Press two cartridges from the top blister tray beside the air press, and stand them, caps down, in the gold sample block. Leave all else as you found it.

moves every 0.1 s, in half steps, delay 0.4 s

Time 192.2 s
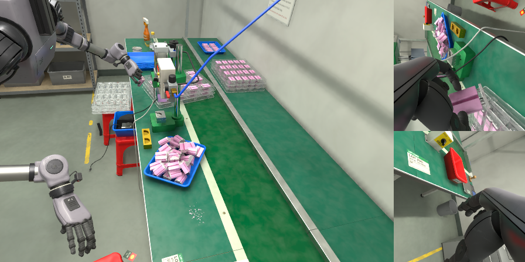C538 R423685348488589457587488452096t515488623i526605624m505606625r484606622l460602603e330625359 L426686613566572524475491596022t515479609i523429610m505455563r488457556l472460551e334613585

hold
L498508473499502495500
L493518442497506489500
L481522407494508483500
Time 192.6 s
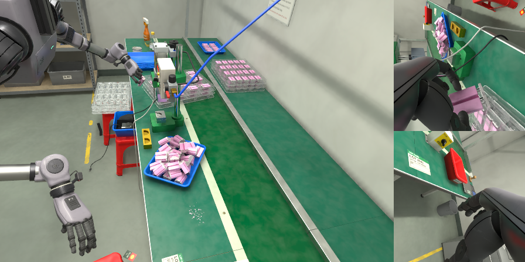C538 R423685348488590457587488452096t515488623i526605624m505606625r484606622l460602603e330625360 L426686613566572524475491596022t516479609i523429610m505455563r488457556l472460551e334613585

L472518390493508480500
L461508379493506477500
L455498377494504475500t501492498i499508497
L449488379492502474500t501491497i499509496
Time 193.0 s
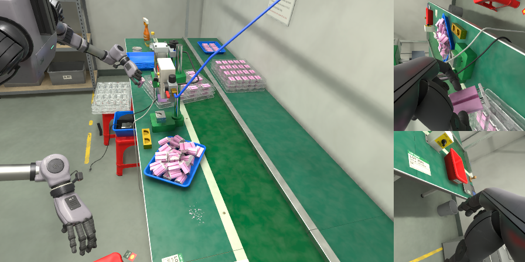C538 R423685349488590457587488452096t515488623i526605624m505606625r484606622l460602603e330625359 L426688608568570522477493597022t516479609i523429610m505455563r488457556l472460551e331614583

L449480379492498474500t501489497i499510496
L454472379495496474500t502488496i499512495
L468470383496492472500t502489497i499510496
L512480395497488470500t502488497i499512495
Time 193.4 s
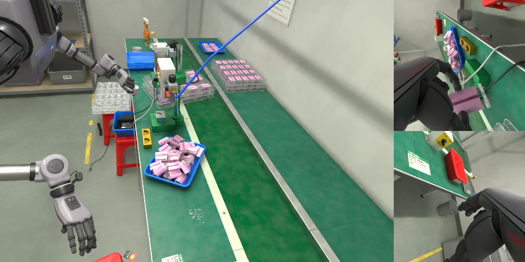C538 R423685348488590457587488452096t515488623i526605624m505606625r484606622l460602603e330625359 L418689581580557516480501598022t516479609i523429610m505455563r488457556l472460551e313613574

L562498416498486473500t502487496i499513494
L606516444499490478500t502486496
L620530474498494487500
L624536495499496495500
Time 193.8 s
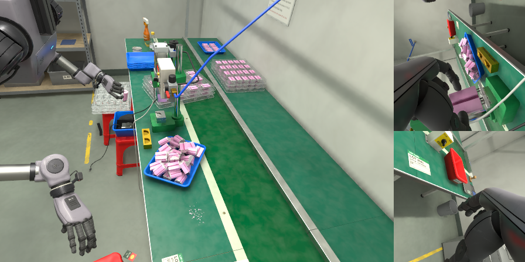C538 R422685348488589457587488452096t515488623i526605624m505606625r484606622l460602603e330625360 L410683557589542518476509597022t516479609i523429610m505455563r488457556l472460551e299618557

L615534499
L590526498
L565518497
L532510498
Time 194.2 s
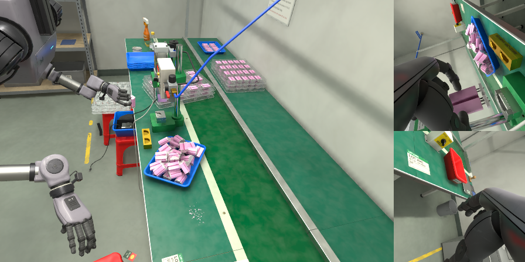C538 R423685348488589457587488452096t515488623i526605624m505606625r484606622l460602603e330625360 L427685547592530525470513595022t516479609i523429610m505455563r488457556l472460551e309635541

L512504500500500500500
Lt502490497i499510496
Lt501493498i499506498
L502500501
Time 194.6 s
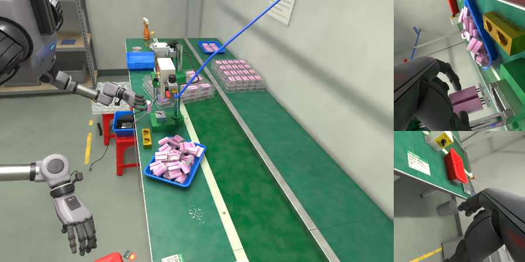C538 R423685348488589457587488452096t515488623i526605624m505606625r484606622l460602603e330625360 L447691547592529525470513594022t516479609i523429610m505455563r488457556l472460551e327646536

L521504503500502500500
L540510508501502498500
L550512509502502497500
L543514507501502498500
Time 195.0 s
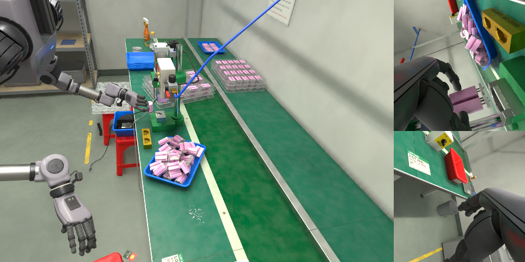C538 R423685348488590457587488452096t515488623i526605624m505606625r484606622l460602603e330625359 L448691547592529526470513594022t516479609i523429610m505455563r488457556l472460551e328646536

L530514504
L520514505
L512516503
L508516502
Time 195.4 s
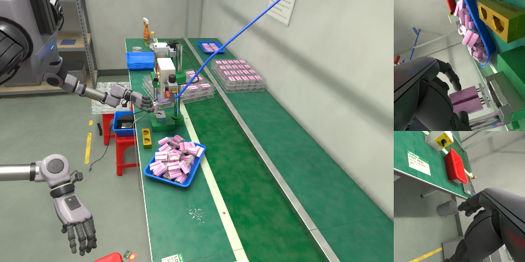C538 R423685348488589457587488452096t515488623i526605624m505606625r484606622l460602603e330625359 L456693548593527525471513595022t516479609i523429610m505455563r488457556l472460551e335648536

L503514502
L502512501
hold
hold
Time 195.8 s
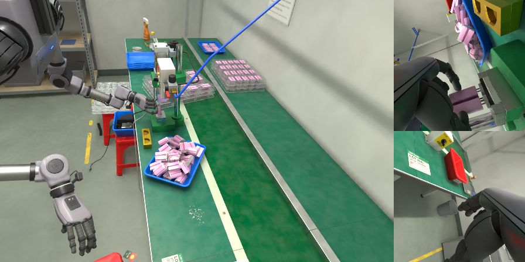C538 R423685348488590457587488452096t515488623i526605624m505606625r484606622l460602603e330625359 L460696549593527524472513595022t516479609i523429610m505455563r488457556l472460551e342650536

Li499507497
Lt502494498
Lt501495499i499506498
Lt501498500i500502500
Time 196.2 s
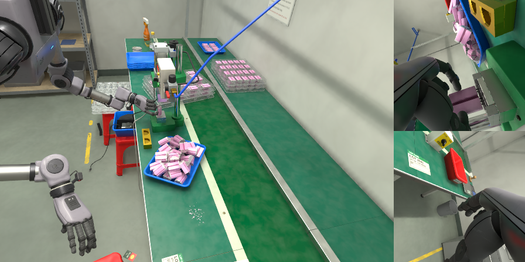C538 R423685348488590457587488452096t515488623i526605624m505606625r484606622l460602603e330625359 L460698549593528524472513595022t515479609i523428610m505455563r488457556l472460551e344650535

Lt499500500i500499500
Lt500501500
L500500500i500498500
Lt500503500i500497500m500501503r500501502l500501502
Lt500506501i500494501m500501507r500502506l500501504
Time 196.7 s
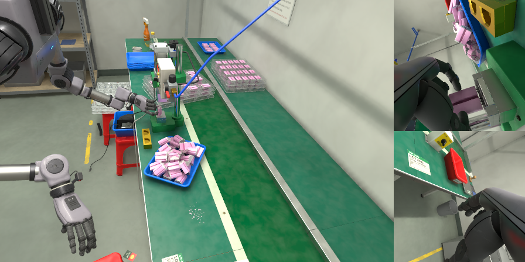C538 R423685348488590457587488452096t515488623i526605624m505606625r484606622l460602603e330625359 L460698549593528524472513595022t515479609i523428610m505455563r488457556l472460551e344650535

Lt500509506i501492506m500502507r500503507l500501504
Lt500511510i500491509m500501507r500502506l500501505
Lt500511513i501490513m500500505r500500504l500501504
Lt500510509i501491509r500500503l500501504
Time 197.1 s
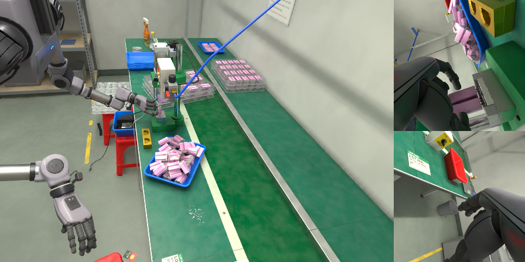C538 R423685348488590457587488452096t515488623i526605624m505606625r484606622l460602603e330625359 L460698549593528524472513595027t515482609i523425610m505456566r488458558l472460553e344650535

Lt500506505i500494505l500501502
hold
hold
hold
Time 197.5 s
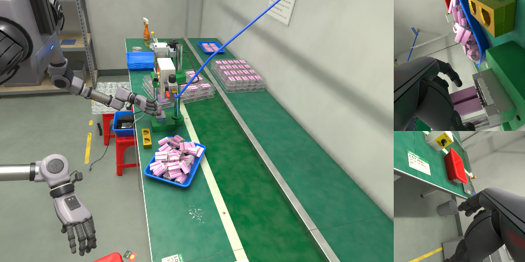C538 R423685348488590457587488452096t515488623i526605624m505606625r484606622l460602603e330625359 L460698549593528524472513595045t515495622i524412623m505457573r489460565l473462558e344650535

hold
hold
hold
L494500499
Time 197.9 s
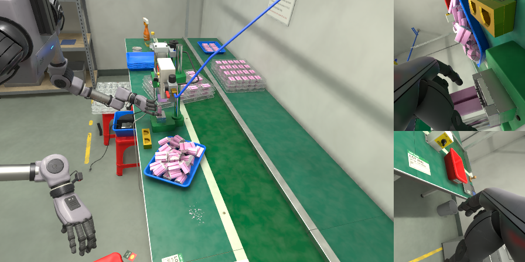C538 R423685348488590457587488452096t515488623i526605624m505606625r484606622l460602603e330625359 L460698549593528524472513595051t515498625i525408626m505456574r489460566l473462559e344650535

L477500496
L458500489
L444498473500502500500
L439490454501504498500
L441476432501506498500
L445460413501508498500
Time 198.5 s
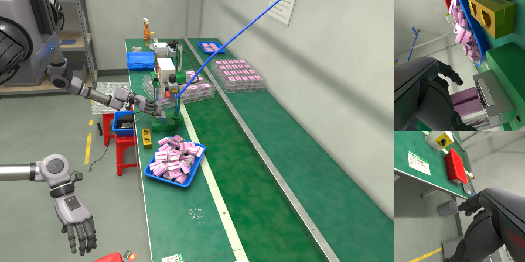C538 R423685348488590457587488452096t515488623i526605624m505606625r484606622l460602603e330625359 L458698548593527524472513595051t515499624i525408626m505456574r489460566l473462559e342650535

L451444407502508497500
L457430409505506496500
L465418418507504497500
L471406427507502497500
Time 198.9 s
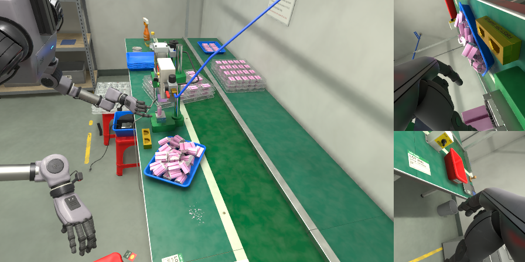C538 R423685348488590457587488452096t515488623i526605624m505606625r484606622l460602603e330625359 L445695537594527522474512596051t515499624i525408626m505456574r489460566l473462559e325647528

L478398440509496496500
L485390451512492496500
L492384467513488494500
L499382483511484493500
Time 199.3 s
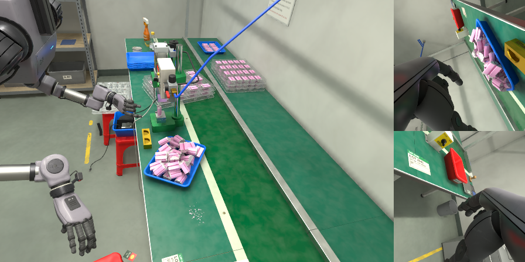C538 R423685348488589457587488452096t515488623i526605624m505606625r484606622l460602603e330625359 L437680519595525520477509597051t515499624i525408626m505456574r489460566l473462559e312641517

L508386498510482492500
L519402507508480491500
L534424518505482487500
L543446521503486488500
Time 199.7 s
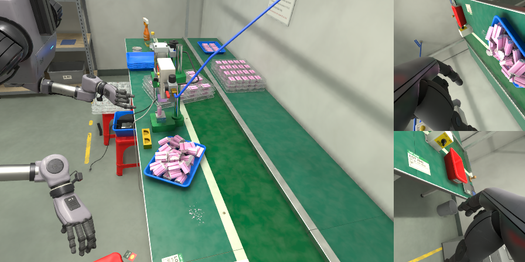C538 R423685348488589457587488452096t515488623i526605624m505606625r484606622l460602603e330625359 L434657511594520529470501595051t515499624i525408626m505456574r489460566l473462559e304636508

L547472519
L546486516
L529498510
hold
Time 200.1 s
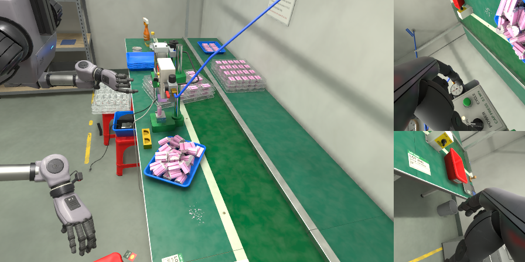C538 R423685348488589457587488452096t515488623i526605624m505606625r484606622l460602603e330625359 L438638513590512543457499590051t515499624i525408626m505456574r489460566l473462559e308639513

hold
hold
L517500506
L534500509
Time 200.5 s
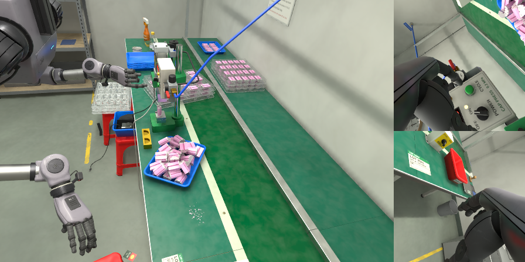C538 R423685349488590457587488452096t515488623i526605624m505606625r484606622l460602603e330625359 L445635516589510544456500590051t515499624i525408626m505456574r489460566l473462559e315642525

L544500512
L540500510
L533502508
L523500504
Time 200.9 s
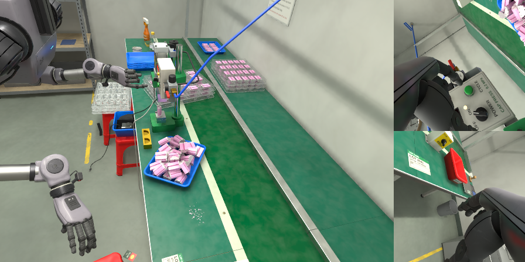C538 R422685348488589457587488452096t515488623i526605624m505606625r484606622l460602603e330625359 L446636516589511544456500590051t515499624i525408626m505456574r489460566l473462559e316643527

L517500503
L514500504
hold
hold
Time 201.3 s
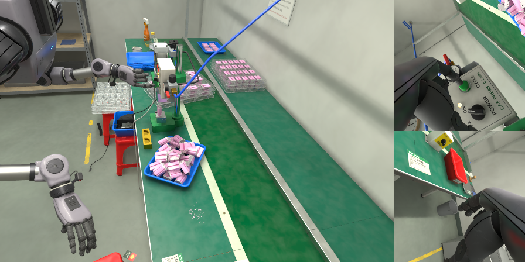C538 R423685348488590457587488452096t515488623i526605624m505606625r484606622l460602603e330625359 L455636518589510544456500590051t515499624i525408626m505456574r489460566l473462559e326647531

hold
hold
L498500499i500501500
L475500495t500497498i499505497
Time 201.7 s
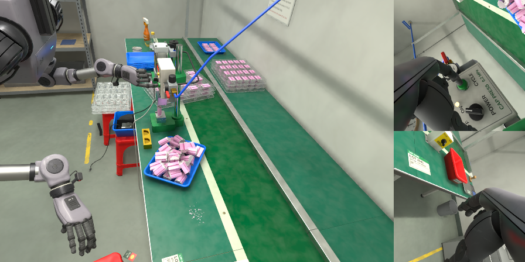C538 R422685348488590457587488452096t515488623i526605624m505606625r484606622l460602603e330625359 L457636519589511544456500590051t515499624i525408625m505456574r489460566l473462559e328647532

L450506491t500493493i499508492
L431536494499502509500t500490489i499510488
L432570501499506521500t501492489i500504493
L449598511498510527500i500504493
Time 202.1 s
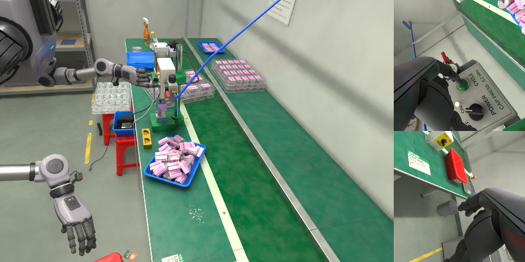C538 R422685348488590457587488452096t515488623i526605624m505606625r484606622l460602603e330625359 L457636519589511543456500590051t515499624i525408625m505456574r489460566l473462559e328647532

L467610520497514528500t500498499i500502499
L478618522492516528500t500491500i499510497m500500498r500499498l500500499
L482614526492516525500t500499499i500501500m500500501r500499500l500500501
L487608534489514519500t500493498i499506498m500500499r500500499l500500499
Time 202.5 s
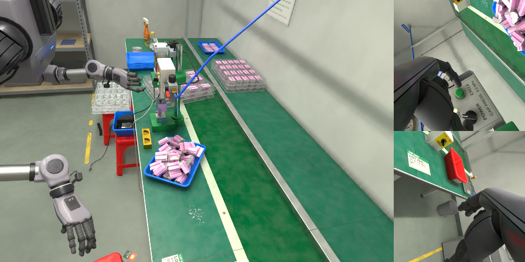C538 R422685348488590457587488452096t515488623i526605624m505606625r484606622l460602603e330625359 L445643517589517542458497591035t515488614i524420615m505456574r489460566l473462559e315641532

L491600539488512512500t500502496i500497498m500500501r500501501l500500501
L496594546487508506500t500503498i500497499m500500501
L500586554487504499500r500500501
L508580565485498493500
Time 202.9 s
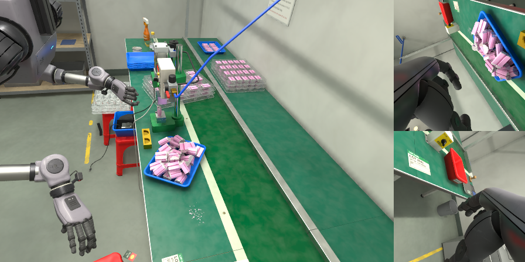C538 R423685348488590457587488452096t515488623i526605624m505606625r484606622l460602603e330625359 L439667522588536531469494595026t516482612i523426612m505456573r489459565l473462559e312639534

L519572574487494490500i500499500
L543556577491490488500
L563538570496488488500
L566520546
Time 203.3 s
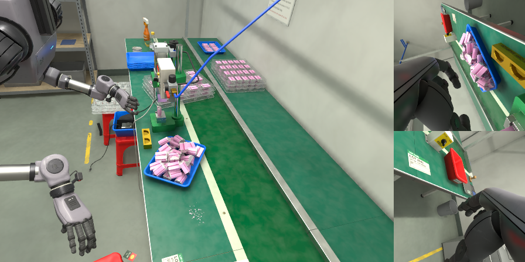C538 R423685348488590457587488452096t515488623i526605624m505606625r484606622l460602603e330625359 L438689532589542520477504597030t516485609i524423611m505457574r489460566l473462560e319643535

L554506523
L530500509
hold
hold
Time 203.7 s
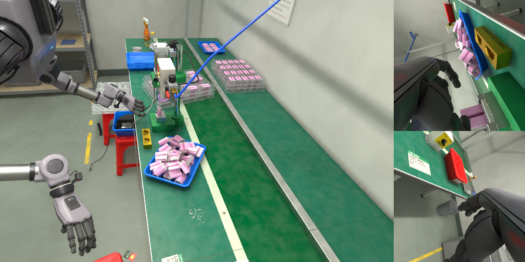C538 R423685348488590457587488452096t515488623i526605624m505606625r484606622l460602603e330625359 L447699547591536522472512595031t516485609i524422611m505457574r489460566l473462560e333648537

hold
L514500499
L527500498
L533498496498500499500
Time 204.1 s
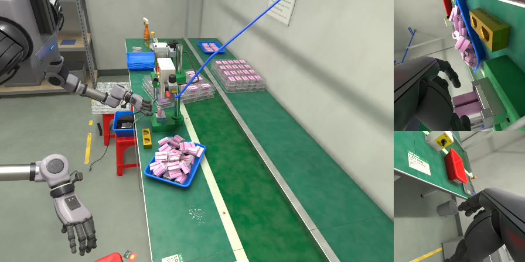C538 R423685348488590457587488452096t515488623i526605624m505606625r484606622l460602603e330625359 L453700549591536523471512595031t516485609i524422611m505457574r489460566l473462560e337648537

L527498498
L521500501
L517500503
hold
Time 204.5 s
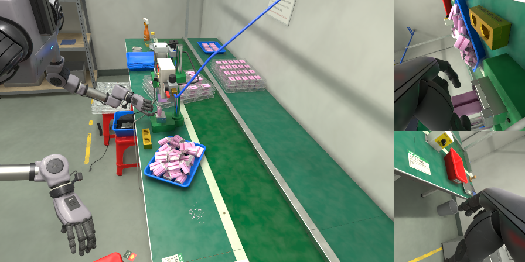C538 R422685348488590457587488452096t515488623i526605624m505606625r484606622l460602603e330625359 L455700549590536523471511595031t516485609i524422611m505457574r489460566l473462560e339649537

hold
L500500500
hold
hold
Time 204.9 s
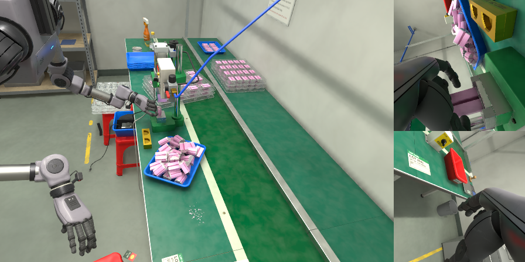C538 R423685348488590457587488452096t515488623i526605624m505606625r484606622l460602603e330625359 L460699549591536523471512595031t516485609i524422611m505457574r489460566l473462560e344650537

hold
Lt500497499i500503499
Lt500495499i500505499
hold
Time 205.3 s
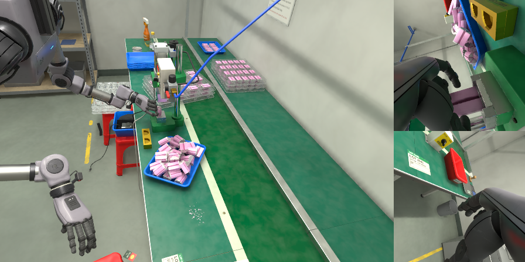C538 R423685348488590457587488452096t515488623i526605624m505606625r484606622l460602603e330625359 L460699549591536523471512595031t516485609i524422611m505457574r489460566l473462560e344650537

Lt500495500i500505500
Lt500496500i500505500
Lt500496500i500505500
Lt500500499i500502499
Lt501495498i500507497m500500498r500500498l500500498
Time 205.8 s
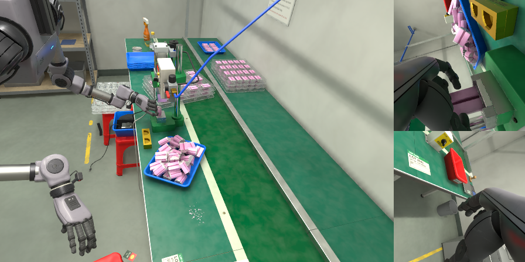C538 R423685348488590457587488452096t515488623i526605624m505606625r484606622l460602603e330625359 L460699549591536523471512595025t516481608i523426610m505457574r489460566l473462560e344650537

Lt501490497i499511495m500500497r500500497
Lt501487497i499512495m500500497r500500497l500500497
L500494500t501486497i499513495m500500497r500500497
L500480500m500500497r500500497l500500498
